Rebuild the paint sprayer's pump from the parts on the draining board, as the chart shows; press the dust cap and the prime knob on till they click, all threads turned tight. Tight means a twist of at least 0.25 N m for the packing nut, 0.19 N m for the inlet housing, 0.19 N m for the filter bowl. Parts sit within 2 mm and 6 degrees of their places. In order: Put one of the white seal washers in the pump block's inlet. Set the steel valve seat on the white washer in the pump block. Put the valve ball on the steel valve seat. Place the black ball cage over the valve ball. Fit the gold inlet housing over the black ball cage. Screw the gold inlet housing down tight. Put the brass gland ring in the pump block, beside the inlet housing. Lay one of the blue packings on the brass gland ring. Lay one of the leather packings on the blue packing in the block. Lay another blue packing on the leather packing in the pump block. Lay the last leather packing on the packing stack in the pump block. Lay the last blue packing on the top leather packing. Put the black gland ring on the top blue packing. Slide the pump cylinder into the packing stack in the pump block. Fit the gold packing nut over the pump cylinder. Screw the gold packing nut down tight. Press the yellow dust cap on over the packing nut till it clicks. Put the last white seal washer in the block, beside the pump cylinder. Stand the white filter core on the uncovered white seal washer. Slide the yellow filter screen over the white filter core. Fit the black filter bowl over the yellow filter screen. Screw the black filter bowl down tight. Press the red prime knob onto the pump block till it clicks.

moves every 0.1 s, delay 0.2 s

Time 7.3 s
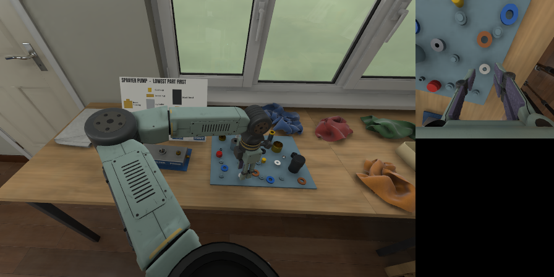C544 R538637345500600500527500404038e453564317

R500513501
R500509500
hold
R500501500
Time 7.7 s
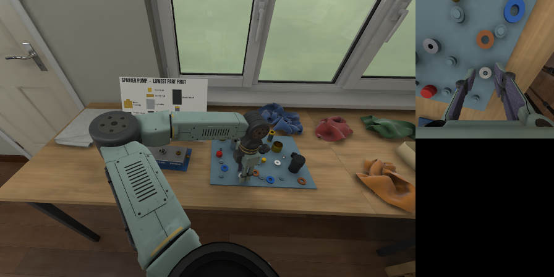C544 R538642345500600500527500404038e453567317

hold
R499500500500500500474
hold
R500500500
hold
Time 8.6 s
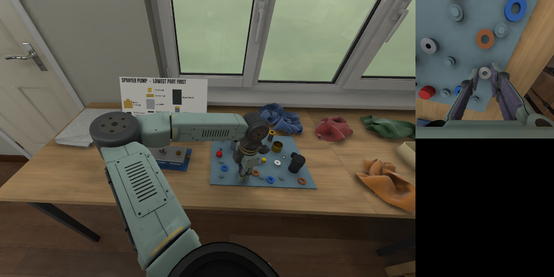C544 R538642345500600500527500404023e453567317

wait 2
R500491500
R498482501
R487473503
R473471507
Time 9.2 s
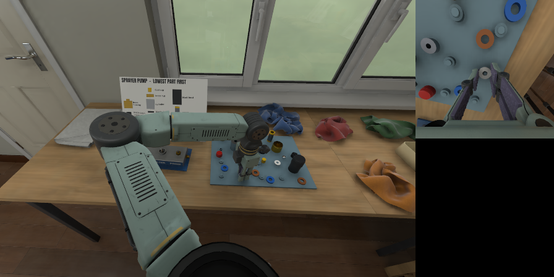C544 R538640345500600500527500404023e452565316

R458476510
R449484513
R444488515e469503467
R444489514500500500500
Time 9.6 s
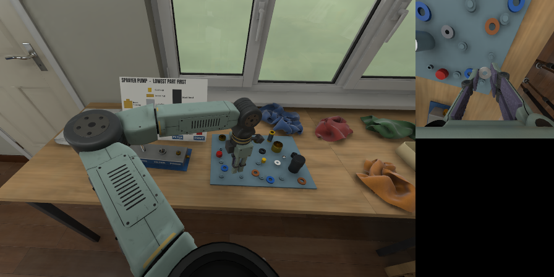C544 R525629348500600500527500404023e442561306

R445489514
R444488514
R444488514
R444488514
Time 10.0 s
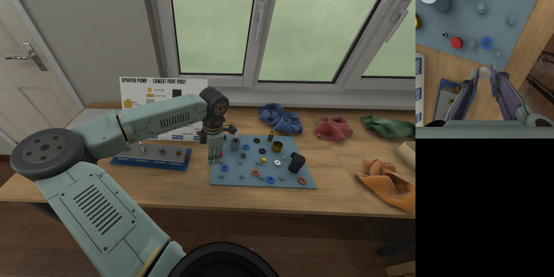C544 R502625354501600500527500404023e432562293

R443488515
R445489514
R446489514
R445488514
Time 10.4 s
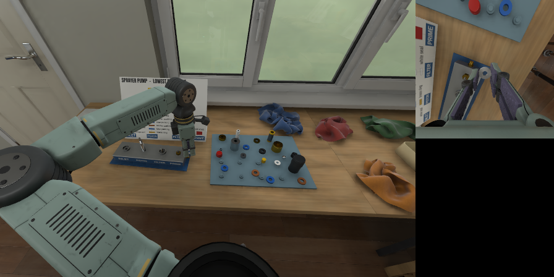C544 R478620360501600500527500404023e427562283

R443488515
R444489515
R444491514
R443493514
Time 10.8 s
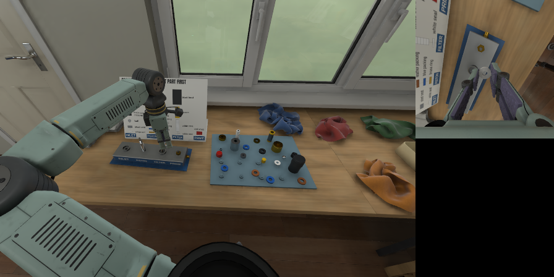C544 R456615365501600500527500404023e426562280

R444496514
R443500515
R445509515
R449520514
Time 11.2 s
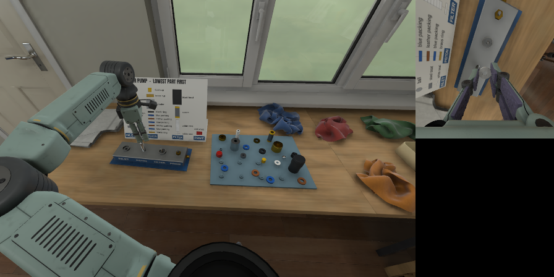C544 R432612371501600500527500404023e426563282

R460534511
R472542508
R485539505
R494528503
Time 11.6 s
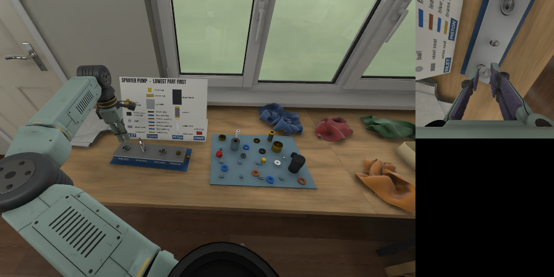C544 R413622375501600500527499404023e427570287

R500514502
hold
R501501500
hold
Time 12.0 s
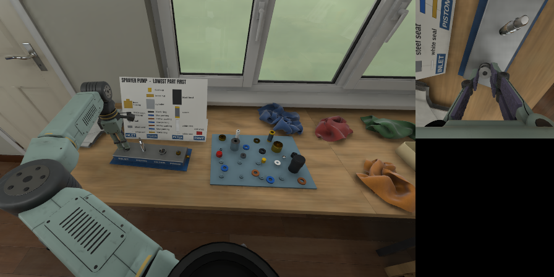C544 R410631377500600500527500404023e427573288

hold
hold
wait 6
R500504499500500501500
R500507498
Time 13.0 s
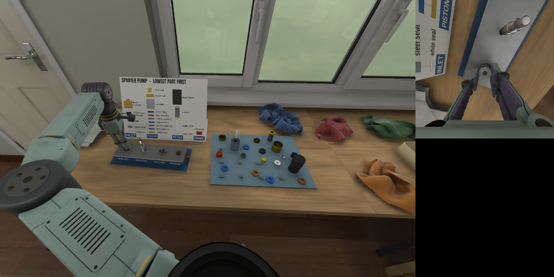C544 R410631376500600500527500404023e427573287

R499506499500500501500
R499502500
hold
hold
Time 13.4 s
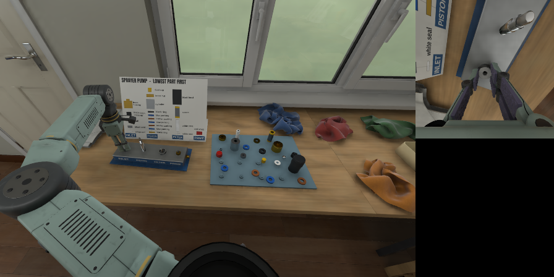C544 R410633376499600500527501404023e427574287

hold
hold
hold
R500500500500500500511
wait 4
